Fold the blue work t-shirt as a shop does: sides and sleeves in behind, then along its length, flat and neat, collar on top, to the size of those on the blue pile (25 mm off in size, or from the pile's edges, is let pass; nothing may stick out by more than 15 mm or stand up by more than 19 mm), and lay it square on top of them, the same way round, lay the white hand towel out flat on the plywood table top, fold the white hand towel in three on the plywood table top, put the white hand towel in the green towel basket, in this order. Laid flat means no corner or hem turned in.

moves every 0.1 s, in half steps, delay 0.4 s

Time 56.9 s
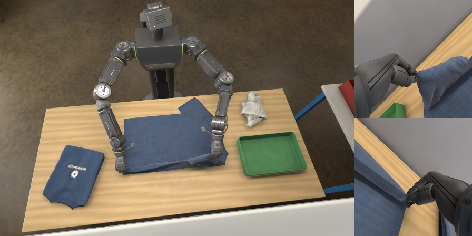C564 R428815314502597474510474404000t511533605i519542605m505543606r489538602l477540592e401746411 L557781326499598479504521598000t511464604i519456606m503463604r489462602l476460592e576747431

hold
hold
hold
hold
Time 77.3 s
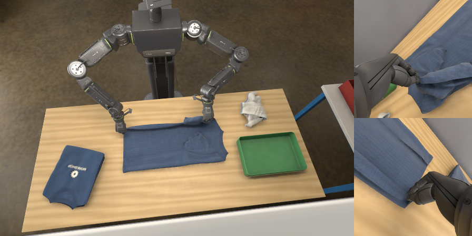C564 R421816381498597525510525404000t513534605i519543606m505543605r489538602l477540592e372721431 L551790386500600508491492599000t512468605i518457606m503461606r489462603l477460591e598733463

R502508488506500501500e515512490 L505540448503500499500
R502508488506500501500e514512491 L504540450503500499500
R499508488506500501500e519510485 L504540450502500501500
R500508487506500501500 L505540448502500501500
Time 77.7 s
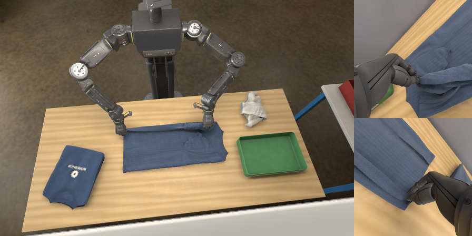C564 R421818379497596528509528405000t513534605i519543606m505543605r489538602l477540592e375722428 L551797377499599511491489599000t512468605i518457606m503461606r489462603l477460591e593736456

R502508488506500501500 L506538451503500499500
L504526466
R500502496
hold
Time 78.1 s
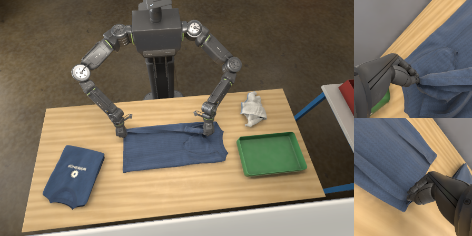C564 R421819377497595532509532406000t513534605i519543606m505543605r489538602l477540592e377723426 L552805368499599513491487599000t512468605i518457606m503461606r489462603l477460591e587739449

hold
hold
hold
hold
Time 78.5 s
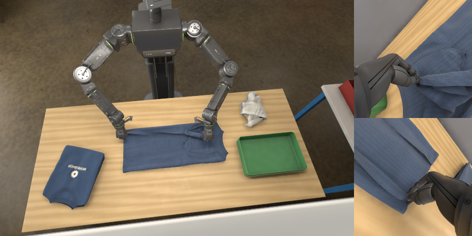C564 R421820375497594534509534406000t513534605i519543606m505543605r489538602l477540592e379724425 L553808363499599514491486599000t512468605i518457606m503461606r489462603l477460591e584740446

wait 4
R500500496503500499500 L501508489
R501502489 L501518476499502502500
R501506485504500500500 L503524465497504501500
R501506485504500500500 L502526462497506501500
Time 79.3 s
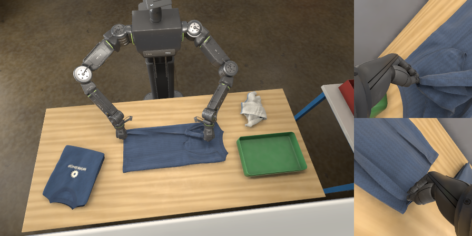C564 R421820375497594534509534406000t513534605i519543606m505543605r489538602l477540592e379724425 L553808363500599514491486599000t512468605i518457606m503461606r489462603l477460591e584740446

R501506485504500500500 L502526462496506500500
R501506485504500500500 L501526464
R502506483504500500500 L501524464496504500500
R502504483504500500500 L501526464496504500500
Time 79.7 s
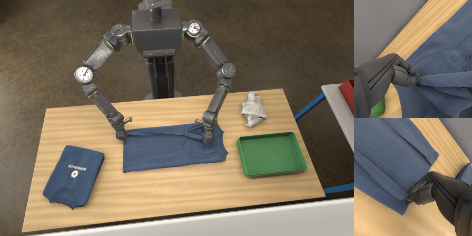C564 R421821373497593536509536407000t513534605i519543606m505543605r489538602l477540592e381725424 L553812358499599513493487599000t512468605i518457606m503461606r489462603l477460591e579742443

R502504483504500500500 L502526462496506498500
R502506483504500502500 L502526462496506498500
R501506485504500502500 L502524462496504498500
R501506485504500502500 L500522466496504500500
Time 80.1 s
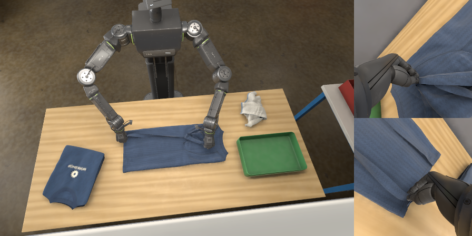C564 R422822370497592539509539408000t513534605i519543606m505543605r489538602l477540592e384726422 L553816352499599511496489599000t512468605i518457606m503461606r489462603l477460591e572744438

R501502489504500500500 L501516478
R500500496
hold
L500498504498500499500
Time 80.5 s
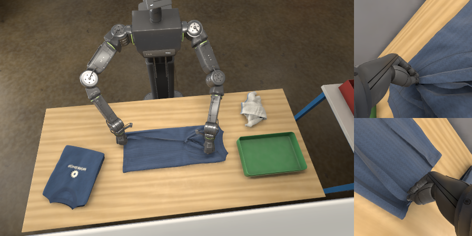C564 R422824367496591541509542410000t513534605i519544606m505543605r489538602l477540592e388728420 L553821344500600510499490600000t512468605i518457606m503461606r489462603l477460591e561746433

hold
hold
hold
hold
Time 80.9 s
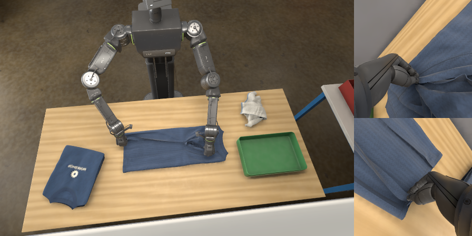C564 R422824366496590542509543410000t513534605i519544606m505543605r489538602l477540592e389729420 L554822343500600509499491600000t512468605i518457606m503461606r489462603l477460591e557746431

hold
L501494507
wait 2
L499496506
hold
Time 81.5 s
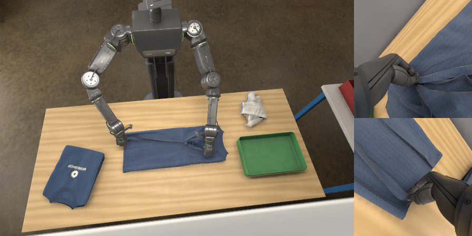C564 R422824366496590542509543410000t513534605i519544606m505543605r489538602l477540592e389729420 L554822343500600509499491600000t512468605i518457606m503461606r489462603l477460591e557746431

hold
hold
hold
hold
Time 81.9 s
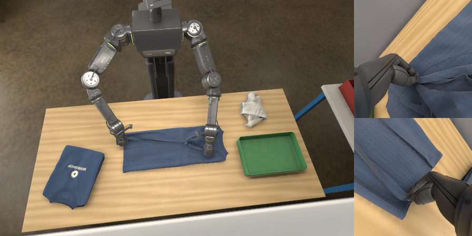C564 R422824366496590542509543410000t513534605i519544606m505543605r489538602l477540592e389729420 L554822343500600509499491600000t512468605i518457606m503461606r489462603l477460591e558746432

R501498503496500500500t505536478i496477488m500490494r500501500l499501500 L501498503496500500500t506462477i497522488m502511493r500499500l499499501
R500498500489500499500t502521489i498490494m499499497r499507500l497509501 L499498502491500500500t503478489i499509495m501500497r499493500l498493502
R500498500487500500500t500497498i499509500m499511500r499516501l498516501 L499498502489500499500t501502498i500490500m500487499r499485501l498484501
R499498502485500499500t499484500i499515500m499517500r500520500l500522500 L499496502488500501500t500515500i499487500m500483500r499481500l500480500
R501498503485500499500t500481500i499516499m500515500r500515500l502515499e492492502 L499496502488500501500t500518500i499483499m500486499r501487500l501485499
R501498503485500499500t500485501m500510500r501508499l502507499 L499498502488500501500t500514501i499488500m500488500r501492499
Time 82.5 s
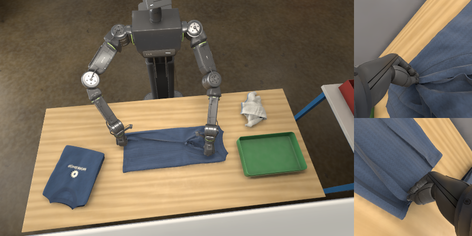C564 R422824366496591541509542409000t513534605i519544606m505543605r489539602l477540592e388728420 L554822343500600508499492600000t512468605i518457606m503461606r489461602l476459592e559747432

R502498501485500499500t500494500i500504499m500503500r501504500l501502499 L499498502488500501500t500505500i500494500m500494500r501495499l501497499
R500498500485500499500t500499500 L500498500487500500500i500499500
R500498491485500499500i500499500r500501500 L500498496487500500500r500498500
R503498481485500499500 L496496491485500499500
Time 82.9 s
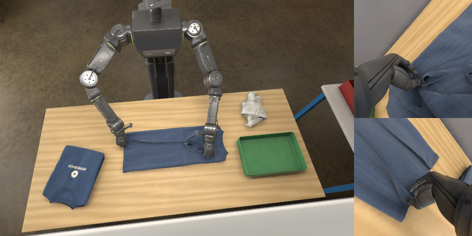C564 R422824365497594533509533406026t513520604i517559605m504559605r489558602l476561592e386727421 L554822343500600501499499600024t513480604i518442605m503444605r489443603l476440592e562748434

R505498473485500499500 L496498486484500501500
R504498471485500499500 L497498485484500501500
R503498468483500498500 L497498485484500501500
R503498468483500498500 L499498484485500499500
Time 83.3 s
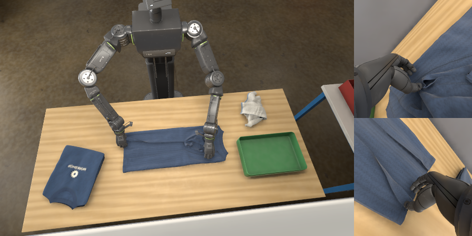C564 R422824364497597525510525404031t513517604i517561605m504561605r490561602l477562592e385727422 L554822341500600494499506600031t513482604i518439605m503439605r490439602l477438592e563749435

R503500470483500498500 L497496485484500501500
R503500470485500499500 L497496485484500501500
R503498468485500499500 L497496485484500501500
R505494469485500499500 L499494486485500499500
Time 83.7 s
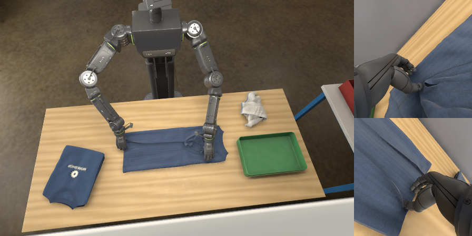C564 R422824358498599516510516402031t513517604i517561605m504561605r489561602l477562592e386729422 L553822338500599485499515599031t513482604i518439605m503439605r489439602l477438592e561750435

R511476474488500498500e510496494 L505476491491502500500
R514454478489500499500e501482494 L513454498496506500500
R518438483e497468494 L518434500500508500500
R519432485496500500500e497466494 L520428504503510499500e555456502
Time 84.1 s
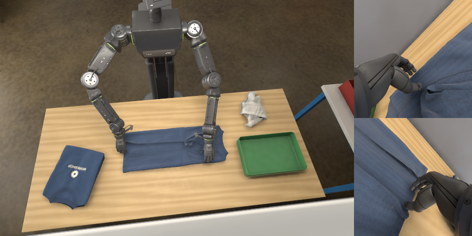C564 R423824352499600508510508401031t513517604i517561605m504561605r489561602l477562592e388732421 L553822334500597476499524597031t513482604i518439605m503439605r489439602l477438592e558751434

R521430486496500500500e497464494 L520428506504510500500
R520434488e499466493 L518432505504510500500
R514454491 L511452506
R506474497 L504472505502504501500
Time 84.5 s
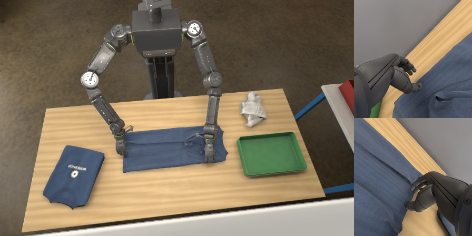C564 R425817348500600502510502401031t513517604i517561605m504561605r489561602l477562592e387728421 L555814332500596473502527596031t513482604i518439605m503439605r489439602l477438592e565747435

hold
hold
hold
hold
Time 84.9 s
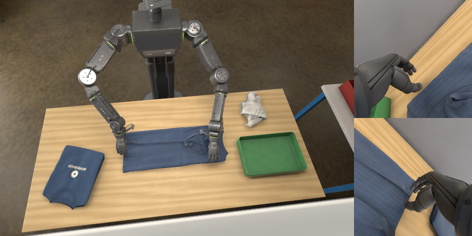C564 R428807346500600500510500400031t513517604i517561605m504561605r489561602l477562592e386723420 L558805333499597476507524597031t513482604i518439605m503439605r489439602l477438592e571742436

R495506527t500505500i500496500m500495500r500494500l500494500 L494496524504506500500t500494500i500505500m500506500r500505500l500506500
R487512550t500510500i500490500m500489500r500489500l500488500 L489492546508510498500t500489500i500510500m500511500r500511500l500511500
R481518569t500511500i500489500m500489500r500489500 L487490563513514498500t500489500i500511500m500511500r500511500l500508500
R480520576498500499500t500503500i500498500m500499500r500496500l501497500 L486488569513514498500t501491498i500504499m500502499r500506500
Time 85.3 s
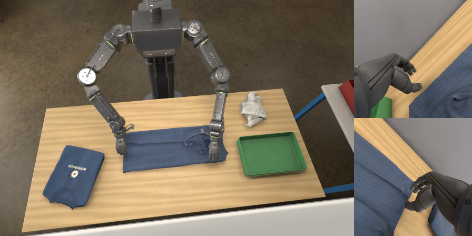C564 R428807345500600501510501400031t513518604i517561605m504561605r489561602l477562592e386723420 L558804333498597476508524597030t513482604i518440605m503439605r489439602l477438592e571741435

R480522576t501514496i500494498m500497499r500497500l501498500 L485490571514514499500t499500500i500501500m500502500l501502500
R479522575t500501500i500497500m500497500r500499500l500499500 L484492569514516499500t500498500i500501500m500501500r500501500
R479522575t500501501e462506537 L484494569514516499500t501485494i499509497m501506498l500502500
R480522571t500502500i500499500m500499500 L485494567514516499500t500500501i500501500m500502500r500501500
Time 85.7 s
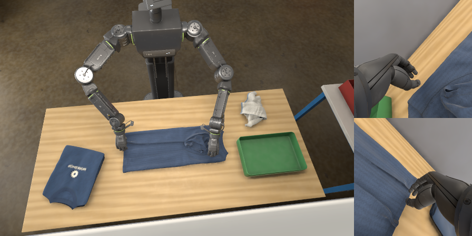C564 R425810356500600500510500400013t513527604i517552605m504552605r489550602l477552592e380725425 L556803342498598482515518597009t513470604i518449605m503449605r489450602l476447592e578740440

R487526554t502519492i500491496m500495497 L488498570513516498500t500495498i500502499m500502499
R493532535t500501500i500499500m500499500 L490502570513516498500t501495498i500503499m500501499
R497536519t501506498i500496499m500497500 L492508570511516497500t500501500i500498500m500499500
R498538512t500498501i500499500m500501501 L492510570511516497500t501494498i500502499m500501500e526486527
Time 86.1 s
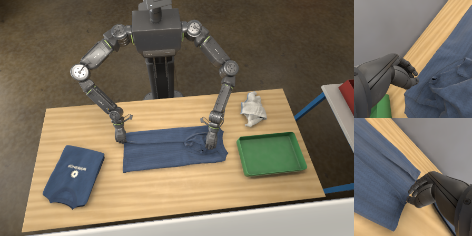C564 R422814368500600500510500400003t513533603i517548604m504549605r489549602l477551592e373726432 L553802353498599490524510597000t513466603i517453604m503452604r489451602l477449592e585738446

R501538512t500494502i500502501m500502501 L492510570510516498500t500502501i500499501m500499501
R500536509 L492508566510516498500t500496499i500502500m500502500
R500524496i500502501 L496508550507512499500t501490496i500506498m500503499
R502512479 L497508530t499507502i500499501m500498501
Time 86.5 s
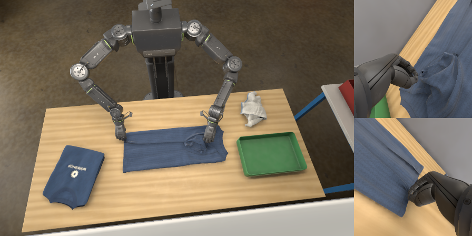C564 R421819371500600500510500400000t513537602i518546604m504546604r489549602l477551592e372730433 L552803363500600495532504595000t513464602i517453604m503452604r489451602l477449592e591736452

R503502465 L499508515m500497501
R504500459 L502510508500502500500
R504500459 L503510506500502500500
R504498462e527496474 L502508508500502500500
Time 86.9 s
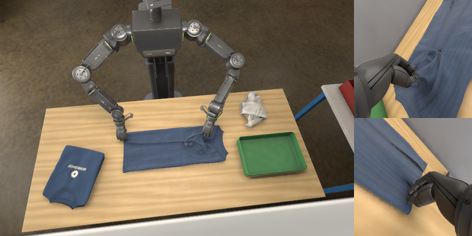C564 R421824371500600500510500400005t513531604i518548605m504548605r489549602l477551592e374733433 L551804372500600500538500592000t513461602i518453604m503454604r489451602l477449592e594734456

R504498462 L501508507500502500500
R503498461 L501508507500502500500
R505498460 L501508507500502500500
R504498459 L502508508500502500500
